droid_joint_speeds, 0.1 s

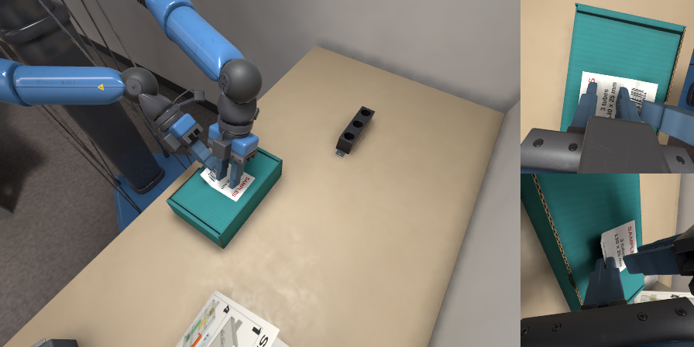R joints -42 -5 88 -36 -52 144, 475 2 101, 71 2 -70, 70 3 71, 0. L joints -17 20 67 21 -80 -74, 540 -7 108, 3 -37 -93, -100 -2 -2, 28. Torso joints 832. Base. Camera 801 -211 617, -34 42 -84, 80 60 -3

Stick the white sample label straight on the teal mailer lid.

[0.02, -0.01, 0.01, 0.01, 0.01, -0.01, 1.00, -0.02, 0.06, -0.26, 0.00, 0.17, -0.05, 0.70, 0.000, 0.000, 0.000, 0.00]
